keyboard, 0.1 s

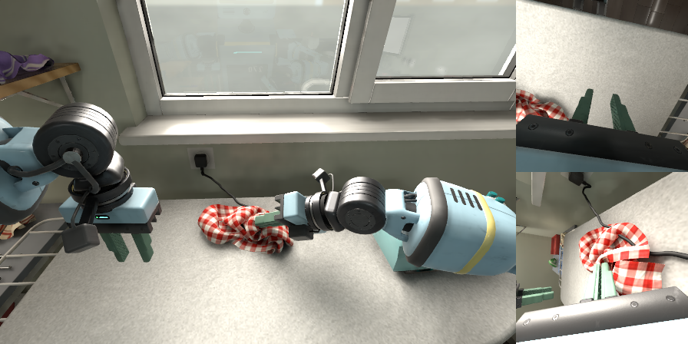R 10 370 354, -76 55 35, 64 70 30, 2. L -205 330 245, 0 100 0, -100 0 1, 31. Base. Head 0 34. Camera 1301, 0 56 83, 100 0 0

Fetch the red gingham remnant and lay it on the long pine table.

R> d1 r10 s2
